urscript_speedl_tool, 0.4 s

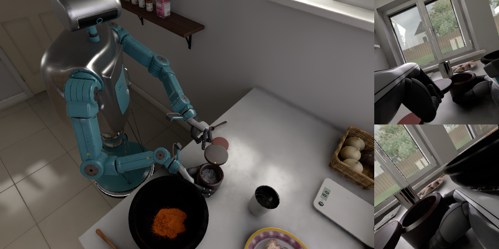R 129 750 355, 97 23 6, 6 -1 -100, 96, tips 16 -17 120, 21 93 127, 4 93 126. L 105 695 481, 18 75 -63, -77 51 38, 0, tips 21 -44 81, 17 -47 124, 6 -44 74. Camera 773, 4 75 66, 100 -5 0

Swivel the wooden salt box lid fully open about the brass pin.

speedl(in_tool([0.000, 0.000, 0.000, 0.00, 0.00, 0.00]), a=5) # right
rq_move(0) # right
set_thumb([0.001, -0.017, -0.007]) # right
set_index([0.000, 0.019, -0.001]) # right
set_middle([0.000, 0.020, 0.000]) # right
speedl(in_tool([0.000, 0.000, 0.000, 0.00, 0.00, 0.00]), a=5) # left
rq_move(255) # left
set_thumb([0.000, 0.000, 0.000]) # left
set_index([0.000, 0.000, 0.000]) # left
set_middle([0.000, 0.000, 0.000]) # left
